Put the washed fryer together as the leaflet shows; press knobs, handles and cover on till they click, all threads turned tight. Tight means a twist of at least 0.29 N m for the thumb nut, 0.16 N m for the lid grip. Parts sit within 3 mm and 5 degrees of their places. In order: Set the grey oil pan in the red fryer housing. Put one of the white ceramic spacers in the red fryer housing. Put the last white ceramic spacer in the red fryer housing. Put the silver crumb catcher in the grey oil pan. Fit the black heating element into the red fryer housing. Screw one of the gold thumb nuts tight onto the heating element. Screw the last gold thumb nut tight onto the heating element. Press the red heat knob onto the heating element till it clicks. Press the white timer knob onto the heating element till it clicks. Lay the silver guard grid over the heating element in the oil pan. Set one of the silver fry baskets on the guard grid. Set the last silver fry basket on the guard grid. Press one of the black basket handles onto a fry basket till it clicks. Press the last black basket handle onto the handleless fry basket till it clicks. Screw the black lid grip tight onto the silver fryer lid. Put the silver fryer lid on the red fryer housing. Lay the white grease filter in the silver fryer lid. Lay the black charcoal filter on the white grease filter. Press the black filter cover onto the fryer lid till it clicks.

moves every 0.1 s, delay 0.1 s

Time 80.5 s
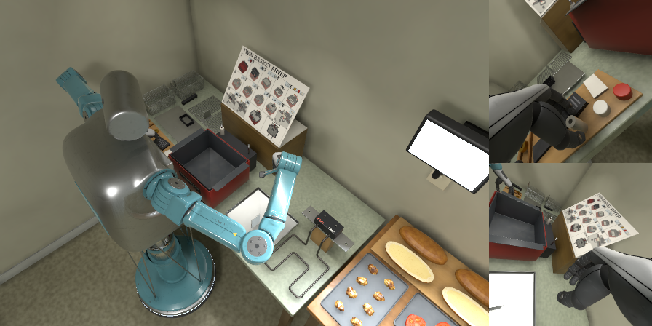C552 R532750437500600500498500600024t515527625i522567626m505566625e509720349 L377821538500600500424500435033t515477624i521429625m504428625e317714535

Lt500497500i500502500m500501500
Lt501493498i500504499m500501499
Lt501490497i499506498m500502499
Lt501489497i499508498
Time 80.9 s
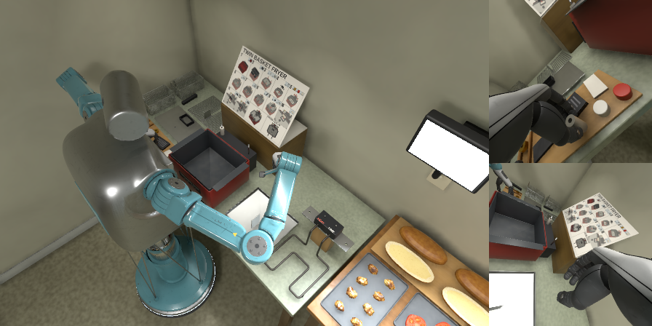C552 R532750437500600500498500600024t515527625i522567626m505566625e509720349 L377821538500600500424500435019t515469624i521436625m504434625e317714535

L500498500t500493499i500506499
L500495500
L500487500
L500480500t501492498i499506498m500503499
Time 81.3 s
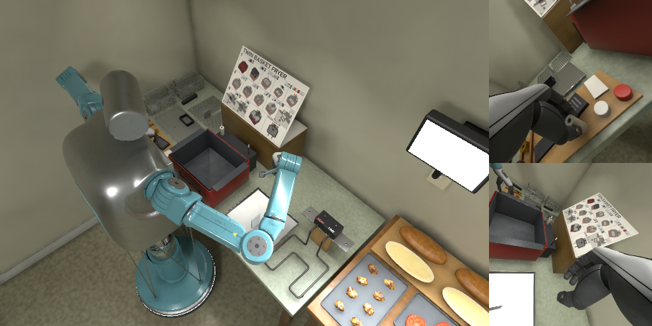C552 R532750437500600500498500600024t515527625i522567626m505566625e509720349 L377820538500600500424500435015t515467624i521438625m504436625e317713535

L501474500i499507498
L500473500t502491497
L500482500
hold
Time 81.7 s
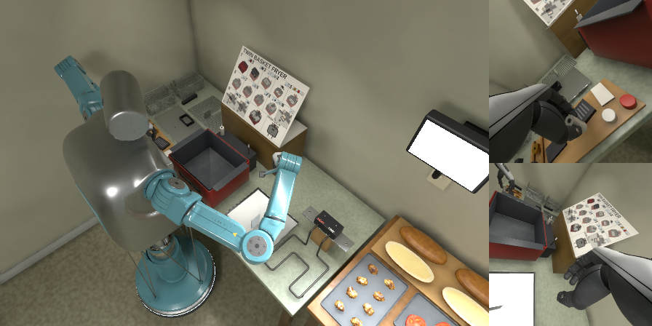C552 R532750437500600500498500600024t515527625i522567626m505566625e509720349 L377809538500600500424500435014t515467624i521438625m504437625e320702537

hold
hold
L507495501
L517489501
L530480503t501491498
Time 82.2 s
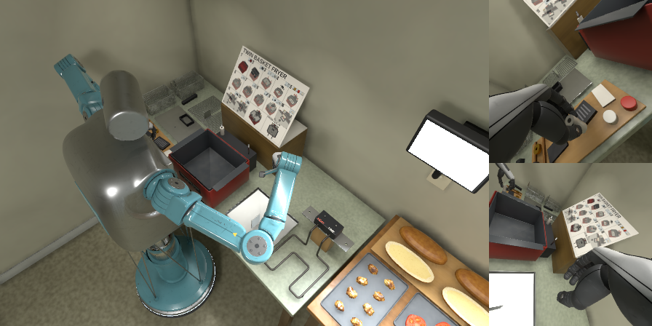C552 R532750437500600500498500600024t515527625i522567626m505566625e509720349 L378808538500600500424500435014t515467624i521438625m504437625e321700537

L540474503500499499500i500508498
L546470503m500503499
L547470503t501490497
L546470503500499500500
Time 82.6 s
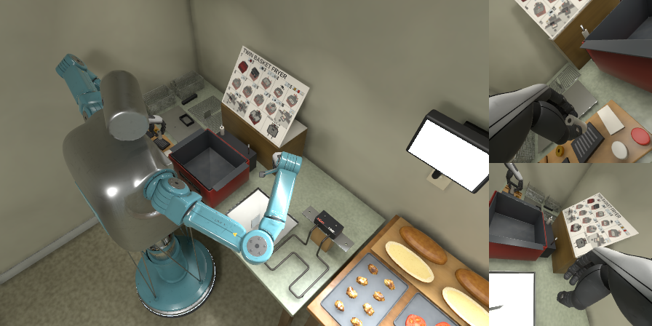C552 R532750437500600500498500600024t515527625i522567626m505566625e509720349 L393798539500600500424500435014t515467624i521438625m504437625e321702538

L543471504501498500500e493583485
L544470503
L548470501500500499500
L550473499
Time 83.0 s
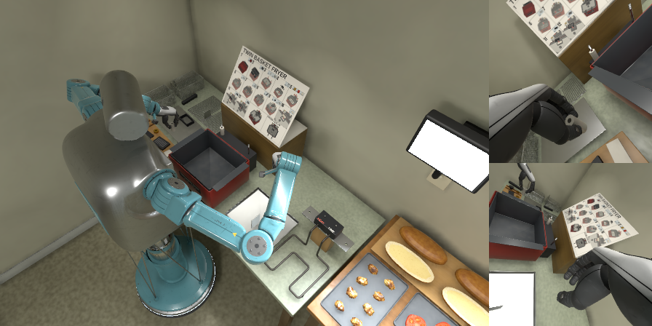C552 R532749437500600500498500600024t515527625i522567626m505566625e509720349 L412785541500600501426501433014t515466624i522438625m504437625e321731534

L551476499
L553483498
L555490495
L556494491501499499500
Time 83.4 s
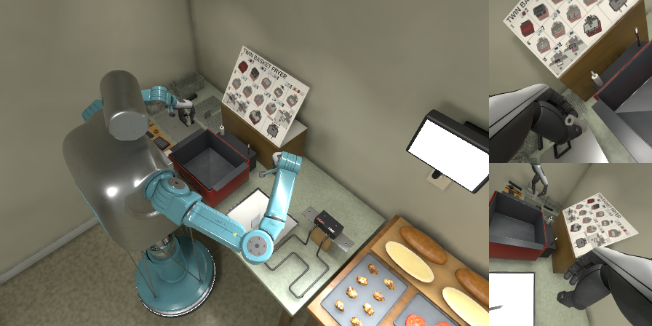C552 R532750437500600500498500600024t515527625i522567626m505566625e509720349 L434775540501600500426500433014t515466624i522438625m504437625e347751536

L555496487
L553497483501499499500
L552497479
L550497476500499499500
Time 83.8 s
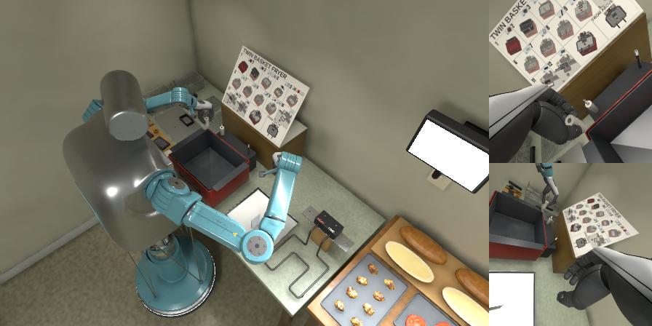C552 R532750437500600500498500600024t515527625i522567626m505566625e509720349 L457773535501600501426501432014t515466624i522438625m504437625e374757534

L549497473500499499500
L548497472501499499500e548492481
L548496471501499499500e545485484
L547497470500499499500e543481485
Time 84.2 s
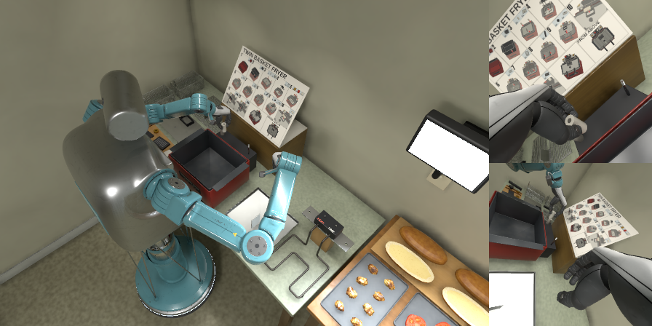C552 R532750437500600500498500600024t515527625i522567626m505566625e509720349 L478772524501600501428502431014t515466624i522438625m504437625e396755526

L546499470500499499500e542483479
L546503470e538486473
L543508471500499499500e533486472
L527507482e520490483
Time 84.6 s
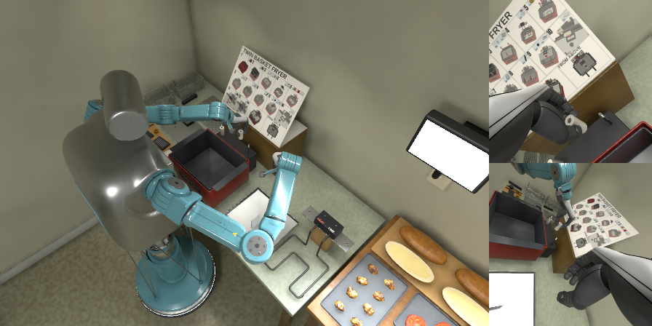C552 R532750437500600500498500600024t515527625i522567626m505566625e509720349 L498772511501600502429502430014t515466624i522438625m504437625e415748517

L510504494500500499500
hold
hold
hold
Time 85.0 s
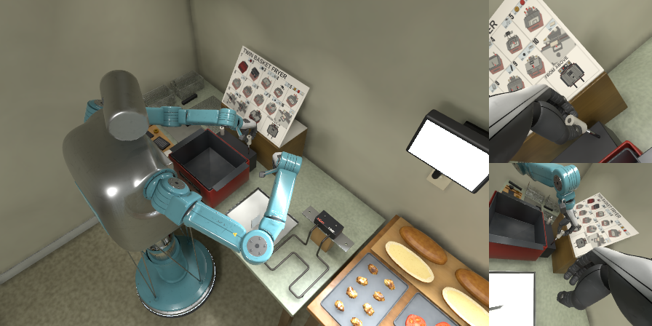C552 R532750437500600500498500600024t515527625i522567626m505566625e509720349 L505774506502600502429503430014t515466624i522438625m504437625e420745512

hold
L500500500499500501500
L500500500498500502500e503493502
L501503499498500502500t502489497i499509497m501504499e502492504
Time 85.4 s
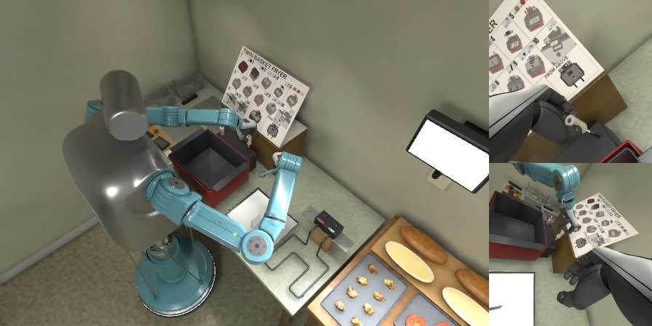C552 R532750437500600500498500600024t515527625i522567626m505566625e509720349 L505774506502600502429502430014t515466624i522438625m504437625e420745512

L500507500e500496504
L500513500
L500518500
L500527500t501493498i499506498m500502499
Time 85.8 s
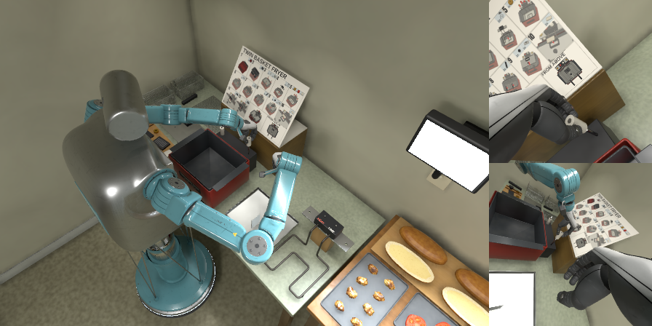C552 R532750437500600500498500600024t515527625i522567626m505566625e509720349 L505777506500600500429500430014t515467624i521439625m504438625e420744514

L500532500
L500531500
L500525500
L500514500
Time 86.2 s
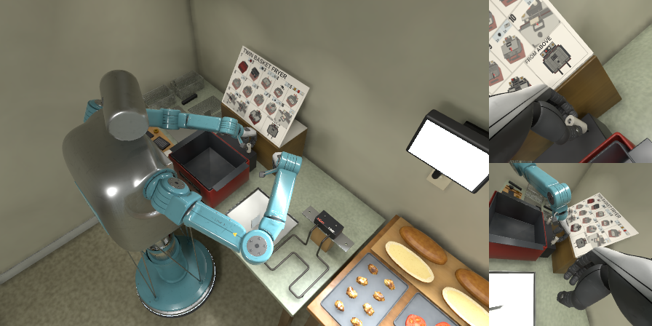C552 R532750437500600500498500600024t515527625i522567626m505566625e509720349 L505789506500600500429500430014t515467624i521439625m504438625e418749511

L500505500
hold
L500500500
Lt501494499i500504499m500501500
Lt500498500i500501500
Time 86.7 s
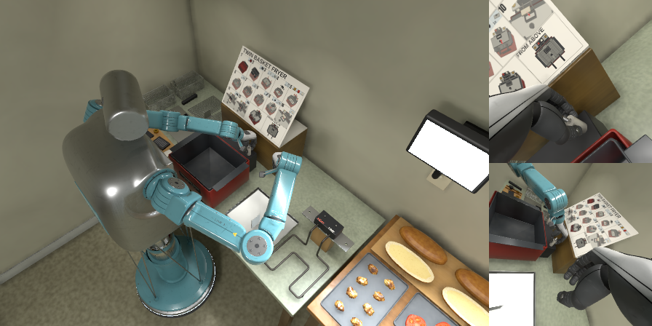C552 R532750437500600500498500600024t515527625i522567626m505566625e509720349 L505793506500600500429500430014t515467624i521439625m504438625e417750511

Lt500501500i500499500m500499500
Lt500501500i500499500m500499500
Lt500502500i500498500m500498500
Lt500502500i500497500m500497500
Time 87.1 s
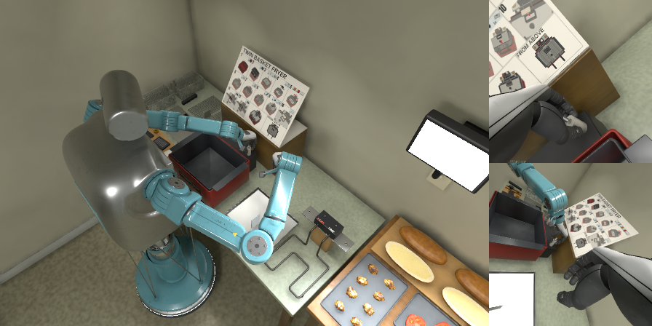C552 R532750437500600500498500600024t515527625i522567626m505566625e509720349 L505793506500600500429500430017t515469625i521437625m504437625e417750511

Lt500506500i500494500m500494500
Lt500508500i500493500m500493500
Lm500495500
hold
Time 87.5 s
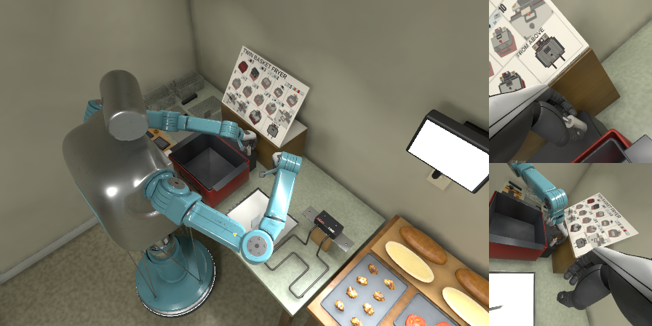C552 R532750437500600500498500600024t515527625i522567626m505566625e509720349 L505793506500600500429500430028t515474625i521432626m504431625e417750511

hold
hold
hold
L500498500
L500496500
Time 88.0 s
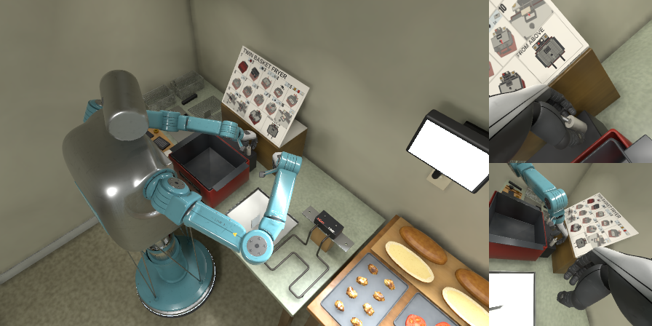C552 R532750437500600500498500600024t515527625i522567626m505566625e509720349 L505793506500600500429500430034t515478625i521429626m504429625e417750511

L500490500
L500483500
L500475500e504489507
L500471500
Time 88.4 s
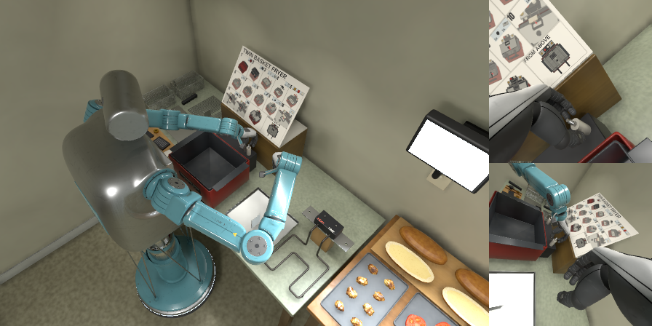C552 R532750437500600500498500600024t515527625i522567626m505566625e509720349 L505788506500600500429500430034t515478625i521429626m504429625e418749511

L500479500
hold
hold
hold
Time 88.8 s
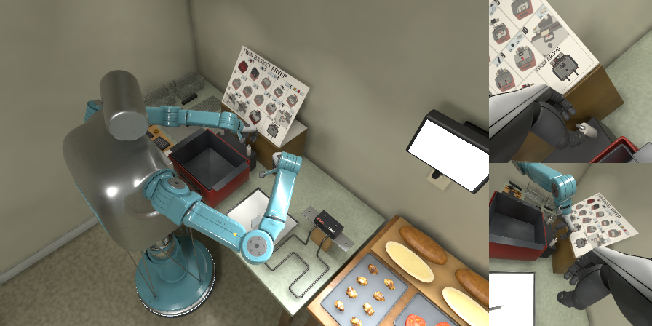C552 R532750437500600500498500600024t515527625i522567626m505566625e509720349 L505781506500600500429500430034t515478625i521429626m504429625e419745513

R497507498500497500500t500497500i499502500m500503500 L494494504500502500500
R494516496500493500500 L486487508500504500500
R489529494500488500500 L475478516500508500500
R486539493500484500500 L466473522500511500500
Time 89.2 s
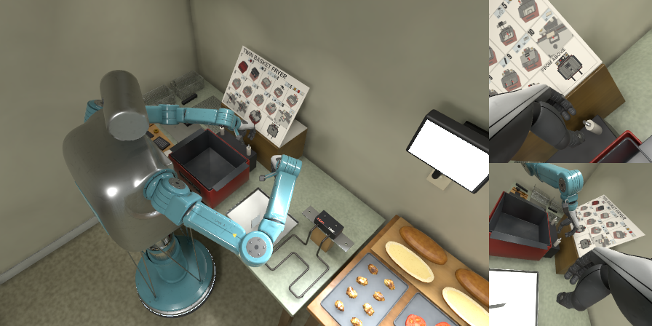C552 R530754436500600501491499600029t515525625i521568626m505568625e509721348 L501777508500600500426500433034t515478625i521429626m504429625e417745516

R484545492500481500500 L459473526500514500500
R484547491500481500500 L456476528500515501500e458494537
R483548491500482500500 L455479529500515501500e454492535
R484548491500482500500 L455481529500515501500
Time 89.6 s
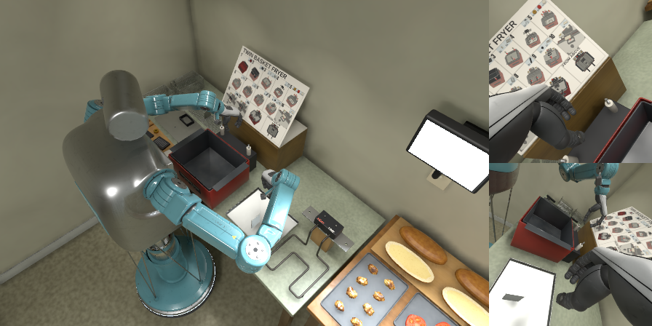C552 R524773432500600500465500594030t515524625i521569626m505569625e507724346 L484766520500600500414501449034t515478625i521429626m504429625e402745531

R484548491500481500500 L454482529499516501500
R484548491499482500500 L454482529499516500500
R485547492499483500500 L454482530500515500500
R487544493500484499500 L454482530500515501500
